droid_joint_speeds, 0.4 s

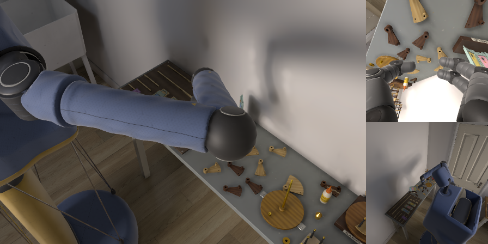R joints 100 59 -126 124 -73 -38 107, 647 -455 926, 35 -32 -88, 66 75 -1, 47, tips 0 -35 159, 15 34 160, -15 34 160. Torso joints 801. Base. Camera 58 -1063 2033, 34 56 -75, 82 -57 -5

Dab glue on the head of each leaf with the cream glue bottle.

[0.01, 0.02, -0.05, -0.33, -0.16, -0.09, 0.28, 0.69, 0.000, 0.000, 0.000, 0.000, 0.000, 0.000, 0.000, 0.000, 0.000, -0.010, 0.000, 0.000, 0.000]
